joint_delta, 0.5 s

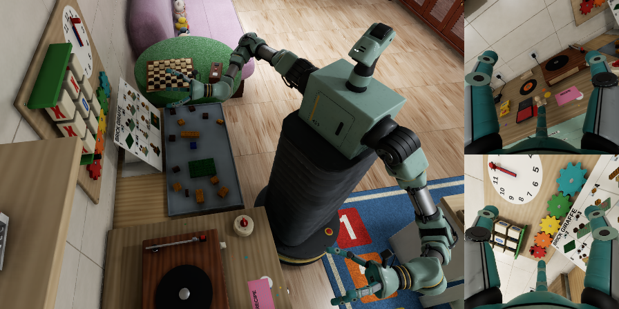R joints -46 77 20 126 -23 -74 -36, 467 -569 353, 89 -43 16, 22 9 -97, 142, tips 0 -81 147, 70 41 147, -70 41 147. L joints -16 44 38 121 -91 55 -142, 449 379 348, 84 -53 -7, -53 -85 3, 142, tips 0 82 147, 71 -41 147, -71 -41 147. Torso joints 373. Base. Camera 802 335 1138, -36 -47 -80, -82 57 3

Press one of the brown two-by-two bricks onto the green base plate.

R564479478471664403493465t500517500i480489500m520489500 L500500500500500500499500 B500500500
